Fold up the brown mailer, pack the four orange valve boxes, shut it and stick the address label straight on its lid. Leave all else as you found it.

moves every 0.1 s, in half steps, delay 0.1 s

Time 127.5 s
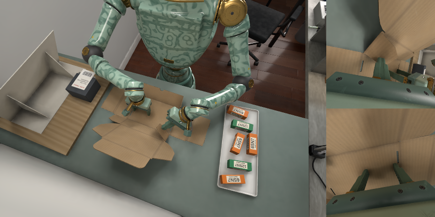C564 R461703340500600500406500534069e409650390 L490693315432572488428437530000e584674362

R476458520499510492495 L561480490505516462540
R454452531495508487495 L543480498497530466540
R434472541492502480495 L529476511489546470540
R425490547490500476495e421518598 L517472522486556475531
R426492546491500479495e432516599 L510470527485558477500
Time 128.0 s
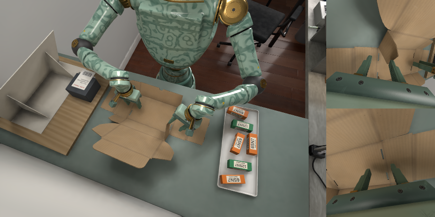C564 R450695347511599495409512538054e396647399 L502687316455589500424462553064e588660350

R455496529494500488495 L509470529485560477500
R485498511498500496495 L508470527483560476500
R502500501500498500495 L504476525485558477500e468468472
R500500500502500501495 L498480523486560475500e464472475
R499500502502500501495 L489484526486560478500e459474476
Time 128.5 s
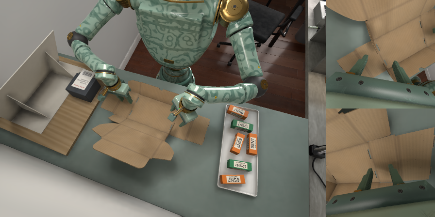C564 R443695352519598491410521537041e387650413 L504679323476597504459486590070e583650342

R499500502500500500495 L479488529487562481500e452478478
R502500501500500500495 L464500531490562483500e438490483
R502500501500500500495 L449512530493562485500e426500490
R500500500500500500495 L444526527493564485500e422512499
R500500500500500500495 L448538522495560487500e427524510
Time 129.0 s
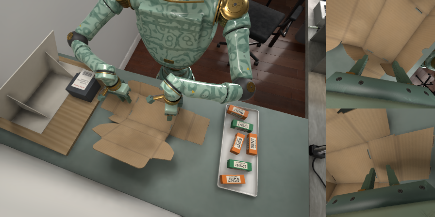C564 R442695352519598492410521538029e387649413 L495679330494600502515498599070e569646337

R500500500500500500495 L461564517496540492500e447550526
R502500501500500500495 L475586511498518496500e468572541
R502500501500500500495 L488588506
R500500500500500500495 L498574503
R500498500500500500495 L502550501
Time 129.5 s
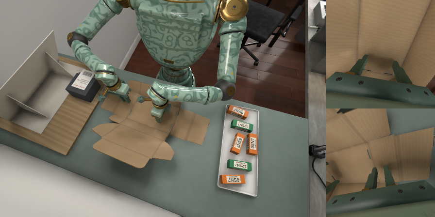C564 R442695352519598492410521538016e387650413 L487698333501600501539499592070e556659344

R502498501500500500495 L502534501
R502500501500500500495 L502518501
R500502500500500500497
R498502499500500500497
hold
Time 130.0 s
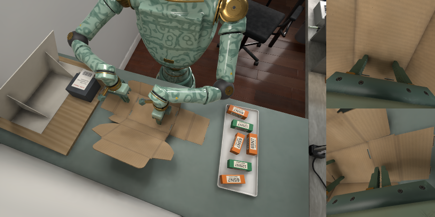C564 R442695352519598492410521538002e387649413 L487702333500600500539500592070e556664347

R500498500500500500497 L502514501
L502512501
R498500499 L502510501
hold
L504510501
R499500509499498494500 L514510498500498500500
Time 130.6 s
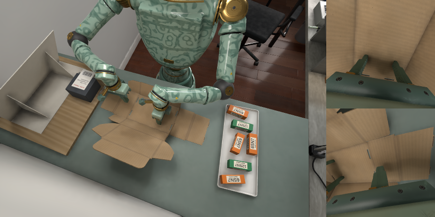C564 R442695352519598492410521538000e387649413 L487702333500600500539500592070e556664347

R497498518497496490500 L527510497
R497498522495498487500 L538510495500496497500e530510506
R497498522495498487500 L542510493
R497498522496496488500 L539510493498496499500
R497498522496496488500 L539510493500494497500
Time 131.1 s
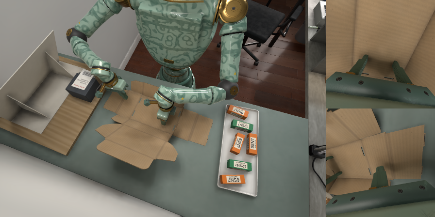C564 R441694357529595489411531535000e384651421 L493702332499600501537500593070e561665348

R497498522496496488500 L540510492
R500498524494496488500 L540510492498496499500
R502498528495496487500 L540510492500496497500
R505498535498496486500 L536510494500496497500
R517500559502496487500 L525510496
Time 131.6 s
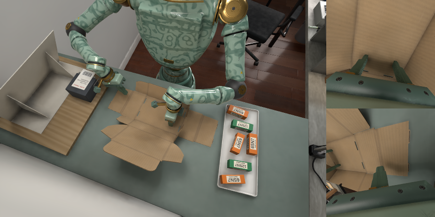C564 R441694364540591486415542530000e380651431 L501702331500600501534500594070e570664348

R531502584505494489500 L517510497
R539504597508494489500
R540504589510494490500
R527502556507496493500
R512500521
